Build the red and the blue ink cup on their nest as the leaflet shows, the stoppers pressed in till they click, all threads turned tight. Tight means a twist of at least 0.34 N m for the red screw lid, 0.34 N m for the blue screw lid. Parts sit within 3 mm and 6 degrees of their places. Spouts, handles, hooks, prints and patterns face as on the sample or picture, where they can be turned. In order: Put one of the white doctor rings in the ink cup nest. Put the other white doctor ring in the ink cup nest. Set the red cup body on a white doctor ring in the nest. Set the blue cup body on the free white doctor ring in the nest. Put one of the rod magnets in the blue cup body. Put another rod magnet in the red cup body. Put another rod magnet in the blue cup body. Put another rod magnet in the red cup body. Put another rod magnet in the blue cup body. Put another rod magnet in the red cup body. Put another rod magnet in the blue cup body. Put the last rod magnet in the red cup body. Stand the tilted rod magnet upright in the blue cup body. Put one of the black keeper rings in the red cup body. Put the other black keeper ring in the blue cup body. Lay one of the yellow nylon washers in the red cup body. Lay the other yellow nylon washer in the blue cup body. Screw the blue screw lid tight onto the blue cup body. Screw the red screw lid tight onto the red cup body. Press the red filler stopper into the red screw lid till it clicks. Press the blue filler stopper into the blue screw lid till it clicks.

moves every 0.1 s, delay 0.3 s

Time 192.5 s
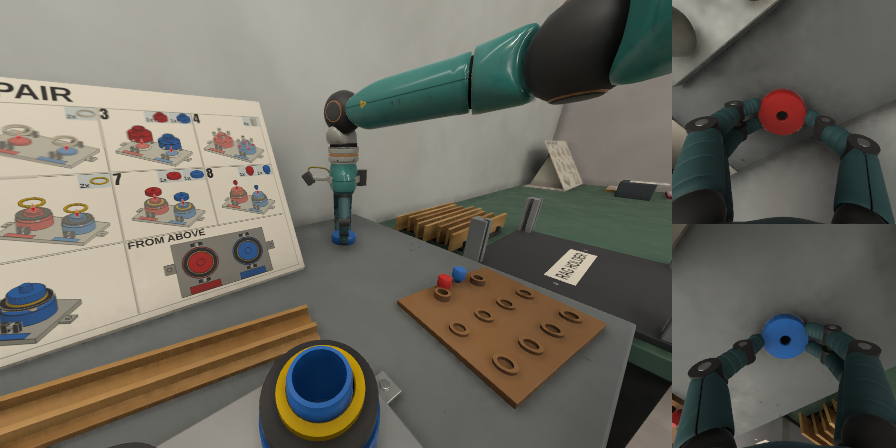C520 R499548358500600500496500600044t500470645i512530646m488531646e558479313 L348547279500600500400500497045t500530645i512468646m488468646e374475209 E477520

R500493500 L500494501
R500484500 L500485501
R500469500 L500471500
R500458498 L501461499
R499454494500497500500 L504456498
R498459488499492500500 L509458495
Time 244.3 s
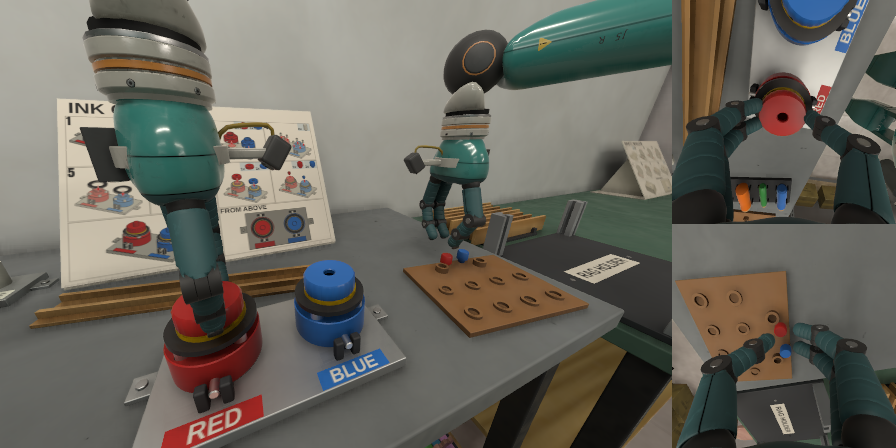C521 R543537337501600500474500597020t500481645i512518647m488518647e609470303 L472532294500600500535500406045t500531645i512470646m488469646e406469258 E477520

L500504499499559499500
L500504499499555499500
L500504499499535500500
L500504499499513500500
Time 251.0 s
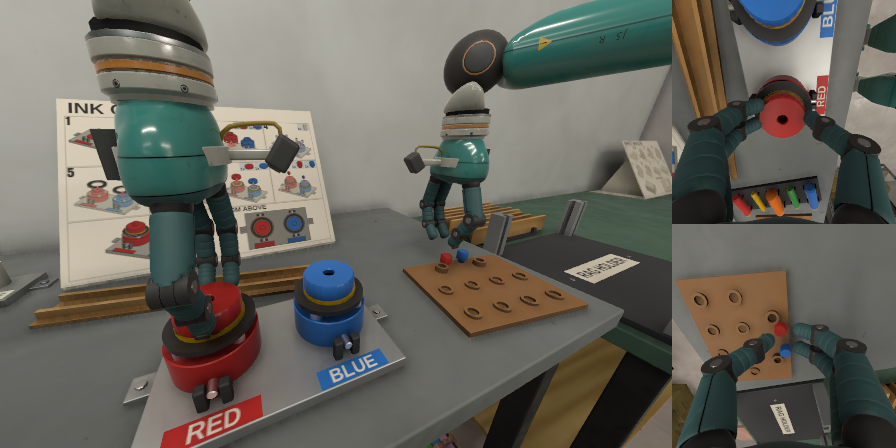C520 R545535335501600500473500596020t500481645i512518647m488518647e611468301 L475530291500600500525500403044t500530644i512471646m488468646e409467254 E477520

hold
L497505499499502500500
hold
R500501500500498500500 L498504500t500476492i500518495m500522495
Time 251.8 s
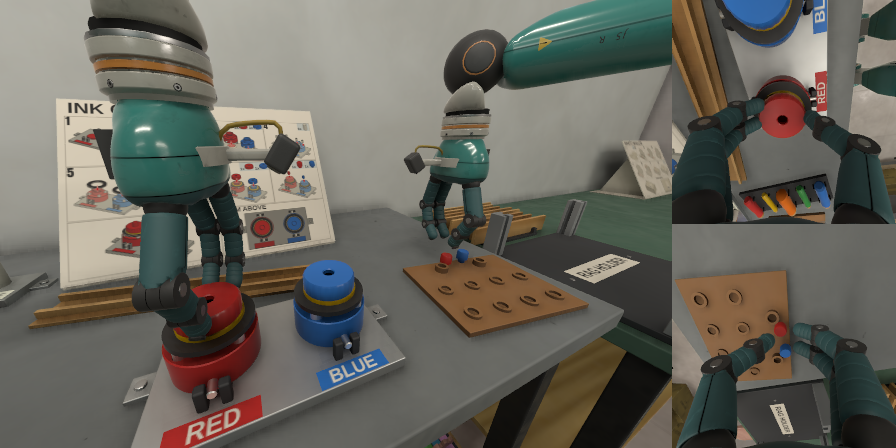C520 R545535335500600500470500595020t500481645i512518647m488518647e612468301 L475530291500600500520500402044t500530644i512471646m488468646e409466254 E477520

R502510498 Lt500503500i500496500m500496500
R501510500500497500500 L500498500499501500500t500506500i500492500m500494500
R500510500 L500492500i500494500m500496500
R500510500 L500487500500501500500t500504500m500499500
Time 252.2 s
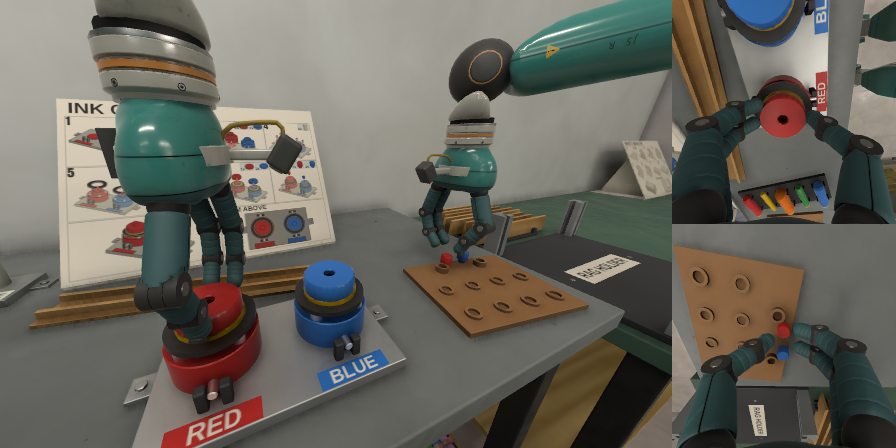C521 R544541336500600500449500586020t500481645i512518647m488518647e610470302 L472532294500600501520501402050t500534645i512469646m488465646e406468258 E477520

L500484500t500502501
L500485500
L500491500
R500501500
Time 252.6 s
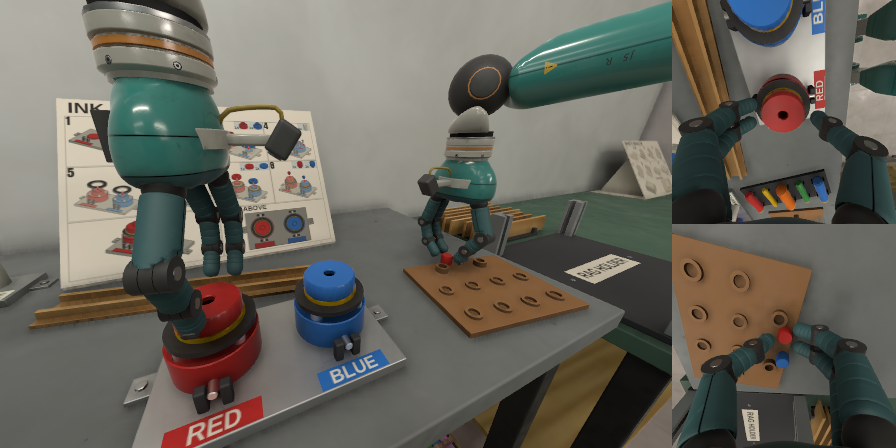C521 R544545336500600500448500585020t500481645i512518647m488518647e610472302 L472528294500600500518500402060t500539645i512463646m488461646e406465258 E477520

L500500500
hold
Rt500504500i500496500m500496500
Ri500495500m500495500
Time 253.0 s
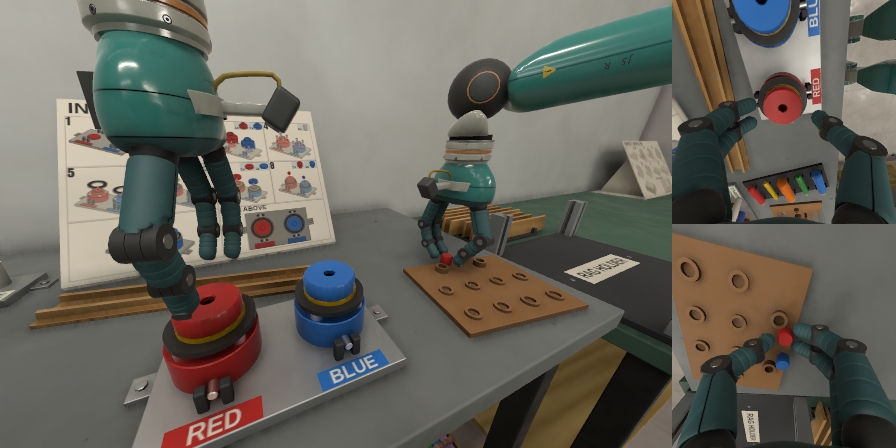C521 R544545336500600500448500585020t500481645i512518647m488518647e610472302 L472525294500600500518500402061t500540645i512462646m488461646e406464258 E477520

Rt500505500i500495500m500495500
Rt500505500i500495500m500495500
Rt500502500i500498500m500495500
Rt500499500i500500499m500495500
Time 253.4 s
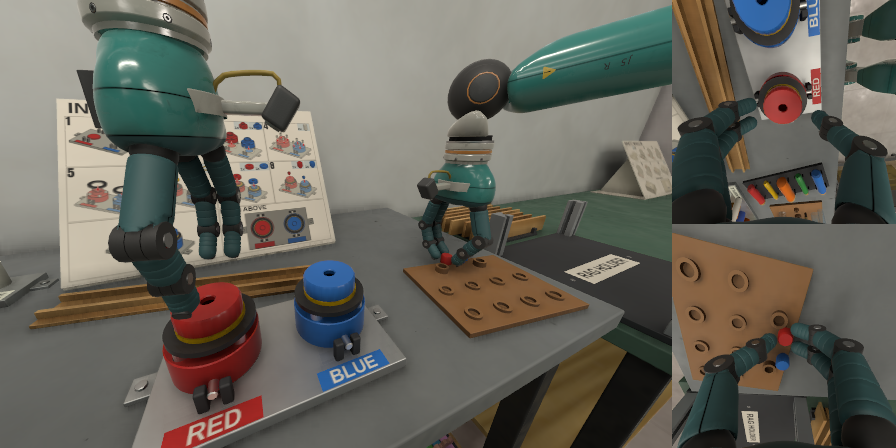C521 R544545336500600500448500585012t500485645i512514647m488514647e610472302 L472524294500600500518500402061t500540645i512462646m488461646e406464258 E477520

Rt500512495i500491496m500492496
Rt500523488i500482492m500484492
Rt500524488
Ri500483493m500485493
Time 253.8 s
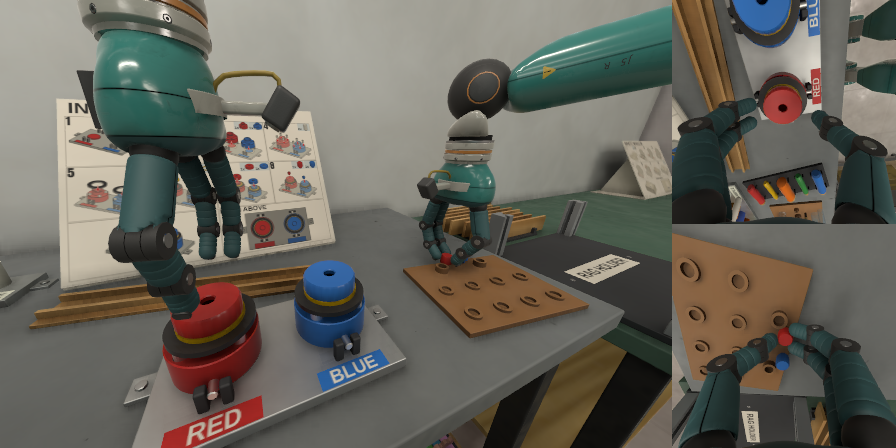C521 R544545336500600500448500585010t500485646i512513646m488511647e610472302 L472524294500600500518500402061t500540645i512462646m488461646e406464258 E477520

Rt500521489
Ri500482493
hold
R500499500 L499500499
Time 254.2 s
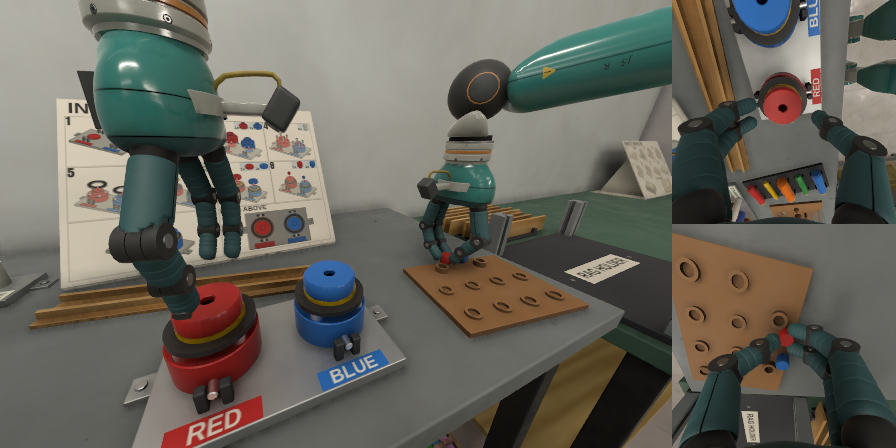C521 R544545336500600500448500585006t500488645i512512646m488510646e610472302 L472524294500600500518500402061t500540645i512462646m488461646e406464258 E477520

R500494500 L494500498
R500488499 L487500495
R498478499 L475500491
R495470498 L464500487
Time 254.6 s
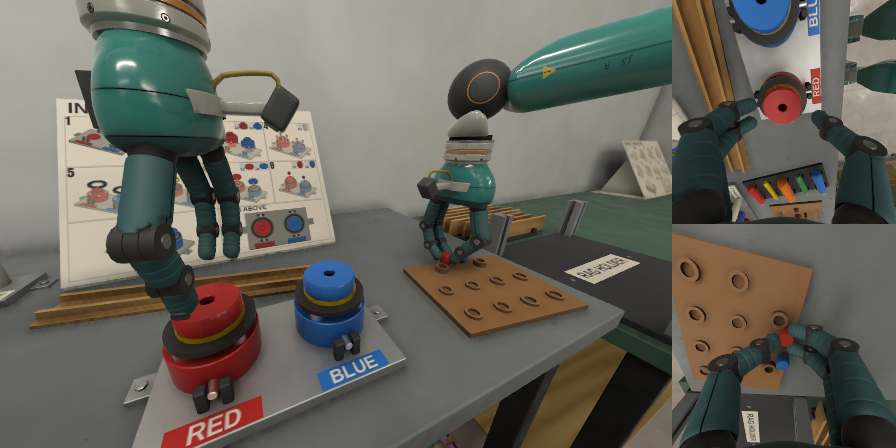C521 R544544336500600500448500585006t500488645i512512646m488510646e610472302 L471524293500600500518500402061t500540645i512462646m488461646e405464257 E477520

R488468493 L456500483
R480471487499501500500 L451500481
R470479482 L450500481
R462488478 L450500481e470493456
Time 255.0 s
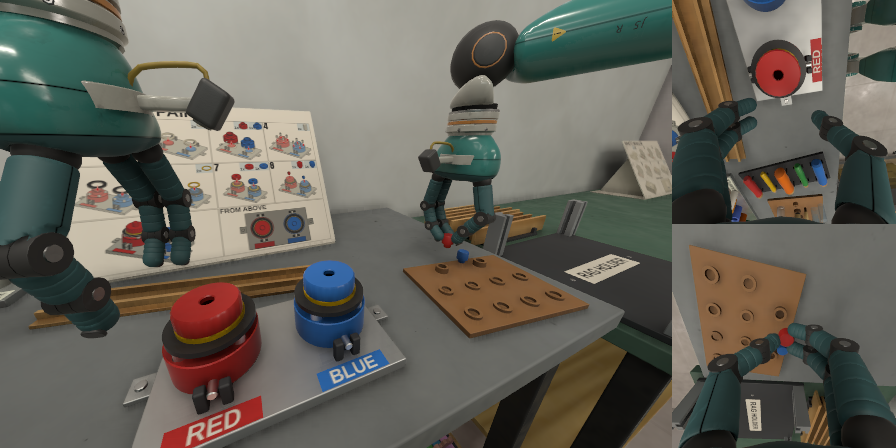C520 R544530332500600501447500585006t500488645i512512646m488510646e612465300 L459522285500600500519500402061t500540645i512462646m488461646e397461243 E477520

R456494475 L449500481
R454496473e464505520 L450499481
R454498472 L455500482
R453497472 L461500485
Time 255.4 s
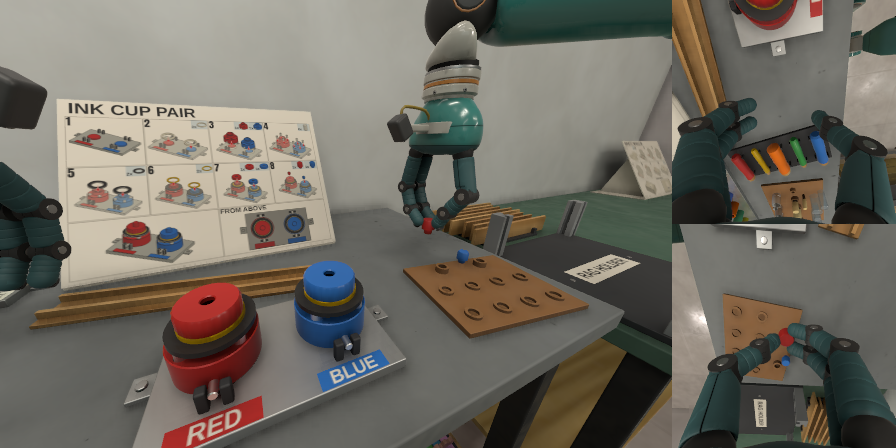C521 R526526325500600500448500586006t500488645i512512646m488510646e600469308 L434524280500600500518500402061t500540645i512462646m488461646e380462228 E477520

R453498473 L472499490
R453498473 L483500494
R454497473 L492500498
R453497473501499501500
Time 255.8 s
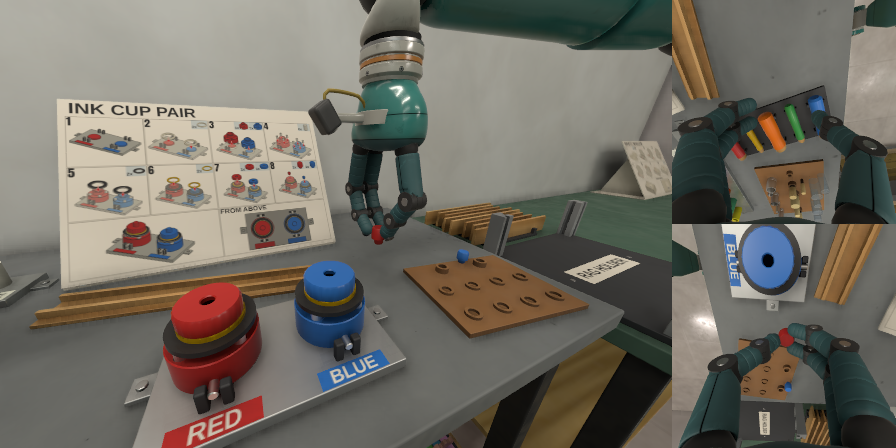C521 R506525312500600500448501586006t500488645i512512646m488510646e581472316 L417524273500600500518500402061t500540645i512462646m488461646e374460212 E477520

R453497473 L500500500
R455497473
R460498477
R467498481
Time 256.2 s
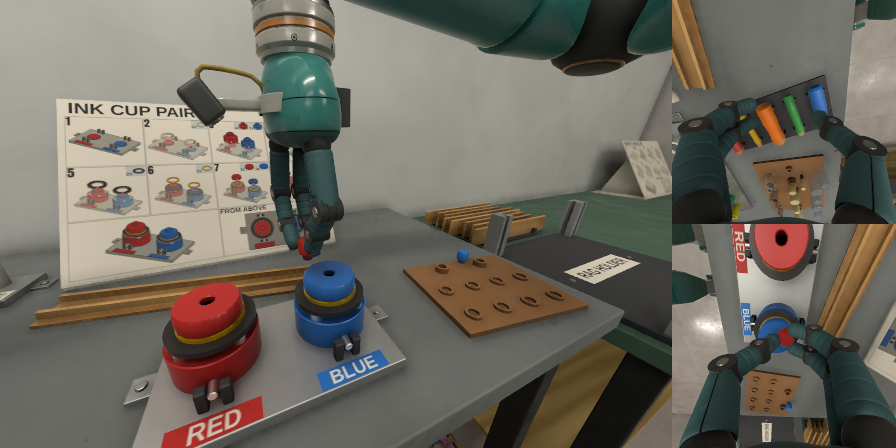C521 R485523300500600500448500585006t500488645i512512646m488510646e558473319 L415524272500600500518500402061t500540645i512462646m488461646e374460210 E477520

R477498486
R486499492
R494500497
hold
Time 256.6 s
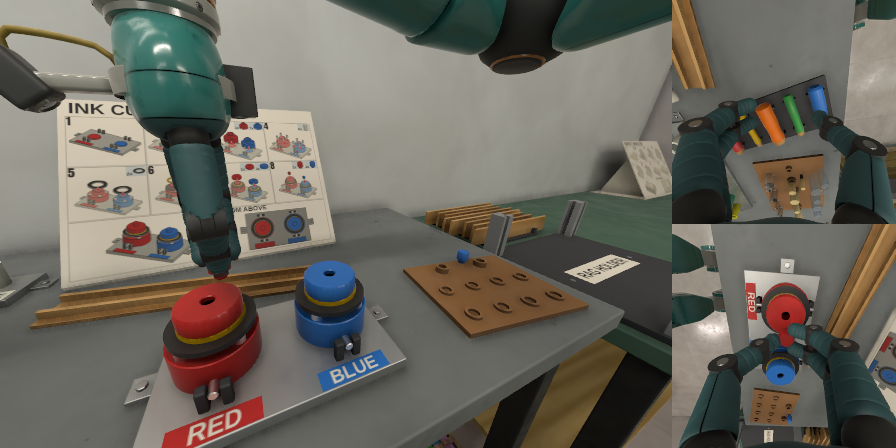C521 R472522291500600500448500585006t500488645i512512646m488510646e544473317 L415524272500600500518500402061t500540645i512462646m488461646e374460210 E477520

R500500500
hold
R500502500
R501509501
R502516502
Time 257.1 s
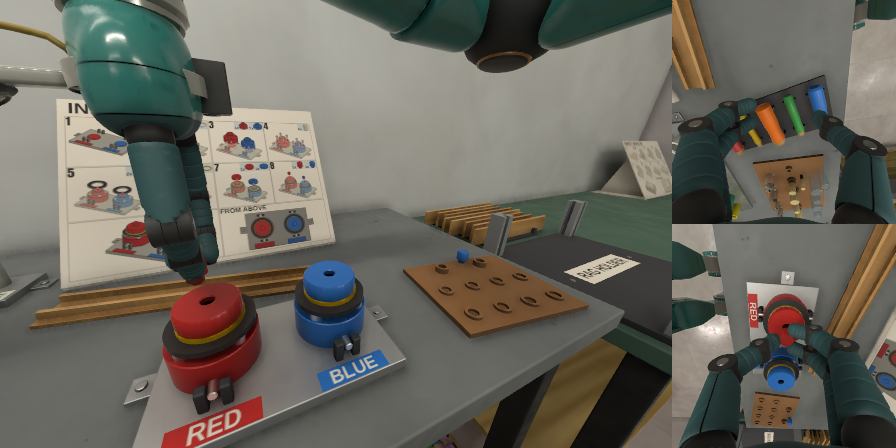C521 R469522290500600500448500585006t500488645i512512646m488510646e540473316 L415524272500600500518500402061t500540645i512462646m488461646e374460210 E477520

R501514502
R501509500
R500506500
R500505500
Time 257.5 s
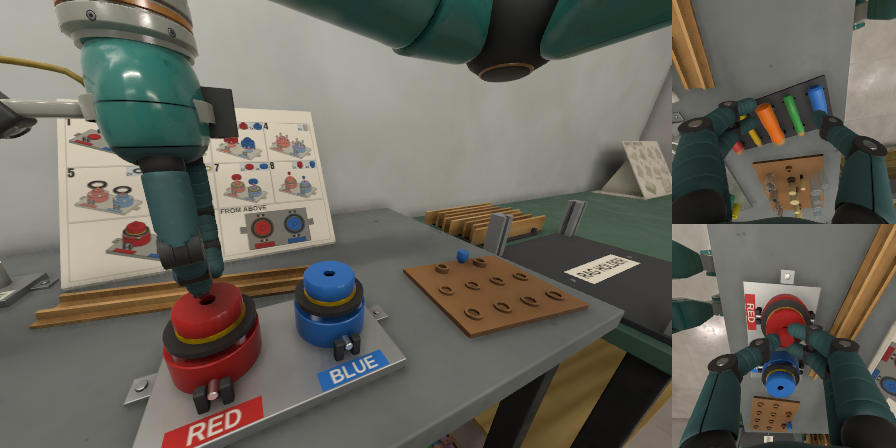C521 R470527291500600500448500585006t500488645i512512646m488510646e541476317 L415524272500600500518500402061t500540645i512462646m488461646e374460210 E477520

hold
R500501500500500499500
Rt500523488i500479490m500482491
Rt500521489i500480491m500483492
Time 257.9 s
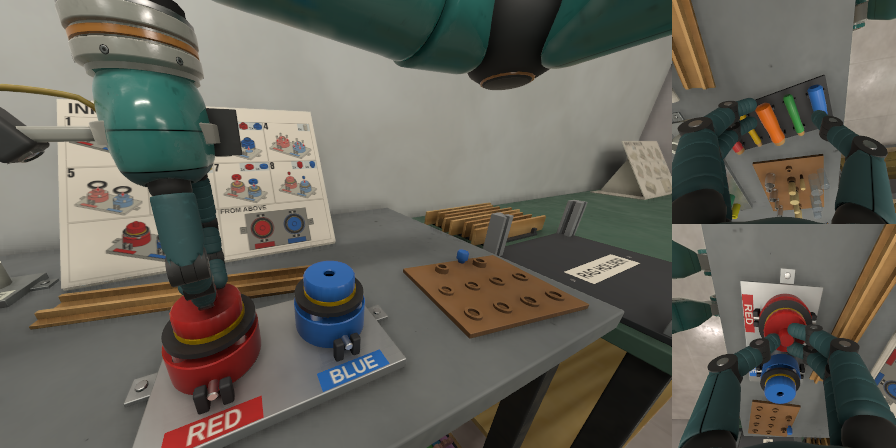C521 R470529291499600500448500585006t500488645i512512646m488510646e541476317 L415524272500600500518500402061t500540645i512462646m488461646e374460210 E477520

R500502500t500526486i500477489m500480490
R500505500t500528483i500475487m500478488
R500508500
R500511500500500500500
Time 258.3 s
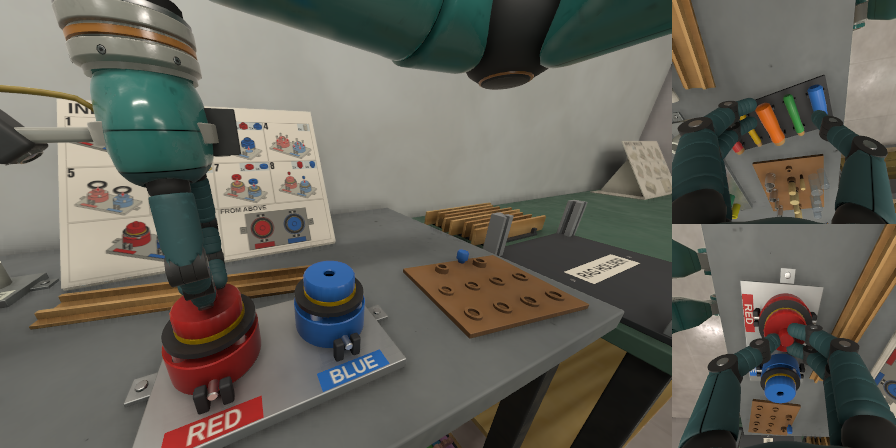C521 R470529291500600500448500585006t500488645i512512646m488510646e540476316 L415524272500600500518500402061t500540645i512462646m488461646e374460210 E477520

R500514500i500476488m500479489
R500514500
hold
hold
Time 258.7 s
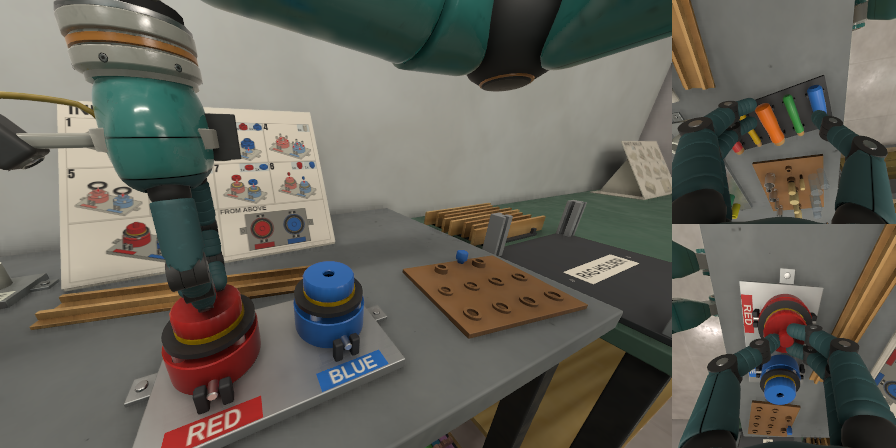C520 R472528288499600500447499585005t500488644i512511645m488510645e543475314 L418522269500600500519500402061t500540645i512462646m488461646e377458206 E477520

hold
R500507500t500522489i500483493m500484493
R500502500499499499500t500508497i500494498m500494498
R500501500t500499500i500501500m500501500
Rt500498500i500502500m500502500
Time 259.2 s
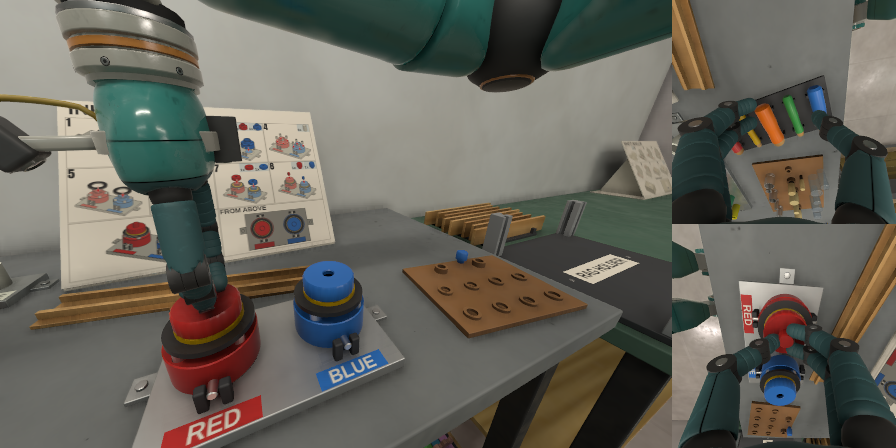C520 R472528288499600500447499585005t500488644i512511645m488510645e543475314 L418522269500600500519500402061t500540645i512462646m488461646e377458206 E477520

Rt500497500i500503500m500503500
R500500500
R500494500500501500500m500502500
R500488501t500500499m500502500
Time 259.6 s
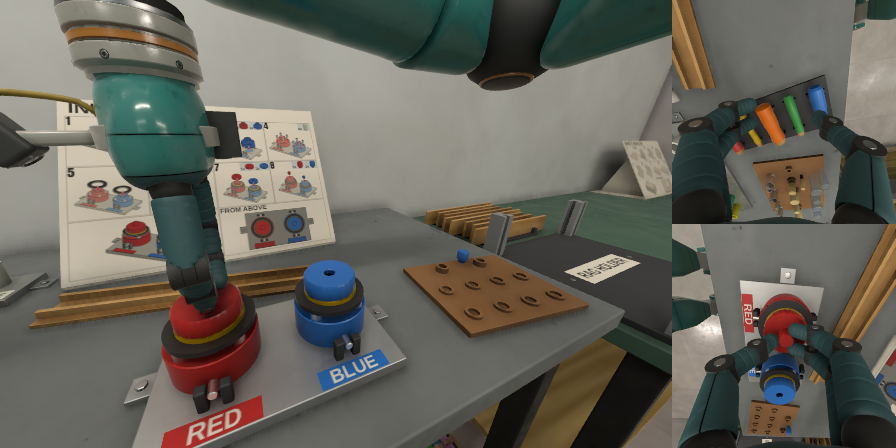C521 R470529291500600500447500585011t500485644i512514646m488512645e540477317 L415524272500600500518500402061t500540645i512462646m488461646e373460210 E477520

R506481503500501500500i500501500m500502500
R513478508500502500500t500499500i500502500m500503500
R524483514500503500500t500497501m500503501
R534492520500504500500i500502500m500503501
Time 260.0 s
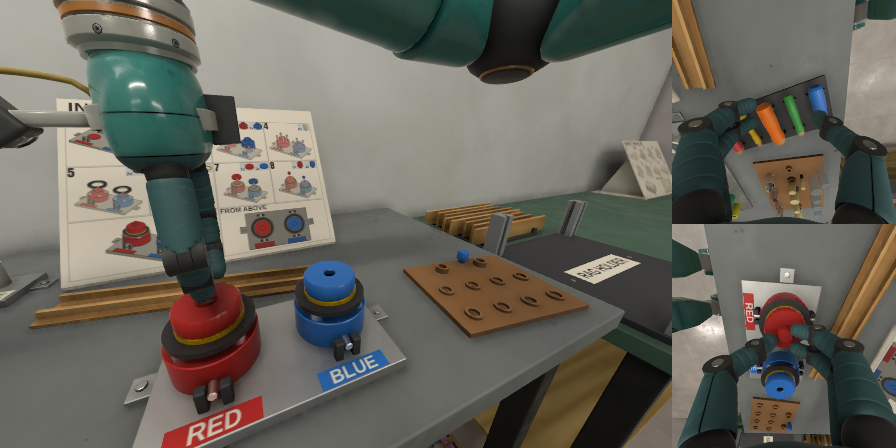C521 R471525291500600500448500585013t500484644i512515646m488514645e541474317 L415524272500600500518500402061t500540646i512462646m488461646e374460210 E477520

R542499525499505500500t500498501
R545503527499506499500i500501501
R546505528500506499500t500499501
R546506528500505500500
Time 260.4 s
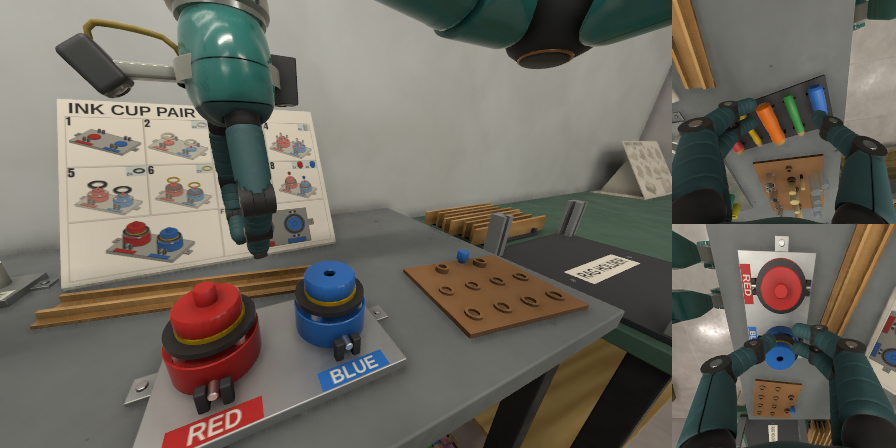C521 R485520300499600500453500588018t500482645i512517646m488517646e557471319 L415524272500600500518500402061t500540645i512462646m488461646e374460210 E477520

R546505528500505500500e551495491
R546505527500506500500
R546505527500506500500
R546504528500506500500
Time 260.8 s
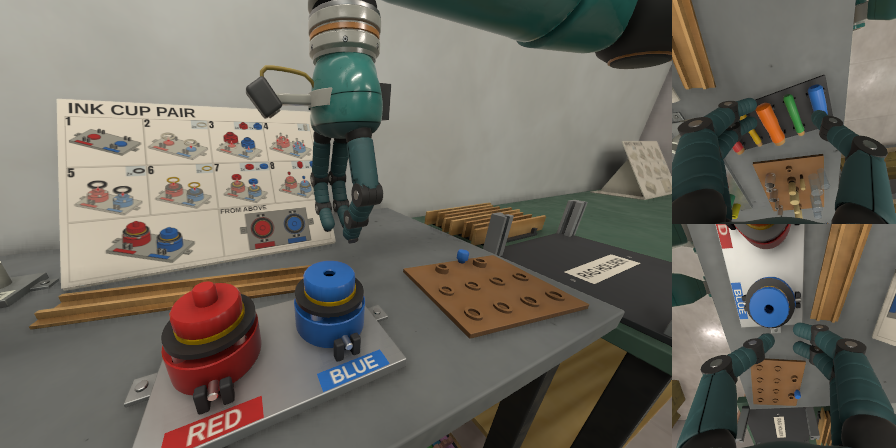C521 R505522313500600500461499592020t500481646i512518647m488518646e580471317 L415524272500600500518500402061t500540645i512462646m488461646e374460210 E477520

R546505529500506500500
R547505529500506499500
R546505528500505499500
R545506527500505500500
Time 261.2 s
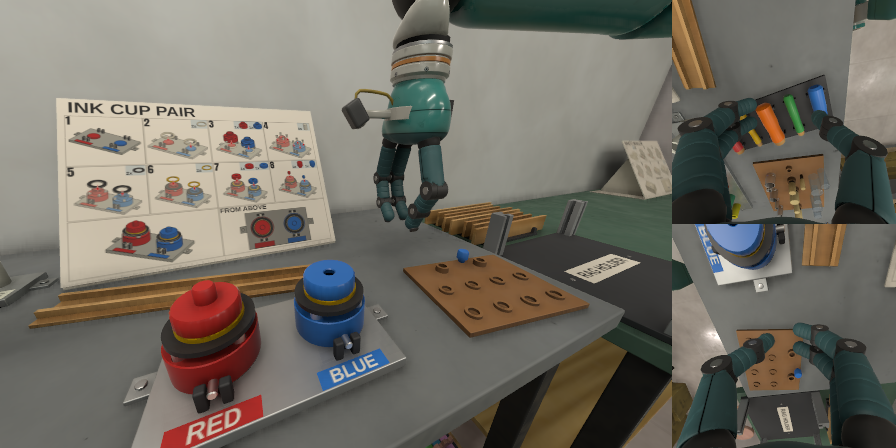C521 R525524325499600500469499595020t500481646i512518647m488518646e599468309 L415524272500600500518500402061t500540646i512462646m488461646e373460210 E477520

R541509525500505500500
R534513521500504500500
R523519514500503500500
R513523508
